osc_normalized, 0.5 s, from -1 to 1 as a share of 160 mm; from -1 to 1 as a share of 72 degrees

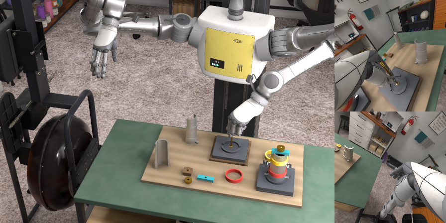R 594 -319 1121, 0 0 -100, 100 0 0, 104, tips 9 -10 133, 25 112 135, 7 113 135, -11 113 131. L 594 173 957, -4 -20 -98, -91 41 -5, 0, tips 17 -44 134, 17 -60 135, 7 -49 68, -11 -47 60. Base. Camera 1946 521 2029, -75 -33 -58, -40 92 -1

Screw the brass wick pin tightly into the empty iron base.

[-0.002, -0.005, 0.000, 0.000, 0.000, 0.000, -1.00, 0.000, 0.000, 0.000, 0.000, 0.000, 0.000, 0.000, 0.000, 0.000, 0.000, 0.000, 0.000, 0.011, -0.001, 0.004, 0.002, -0.008, -0.374, 1.00, 0.000, 0.000, 0.000, 0.000, 0.000, 0.000, 0.000, 0.000, 0.000, 0.000, 0.000, 0.000, 0.000, 0.000, 0.000]
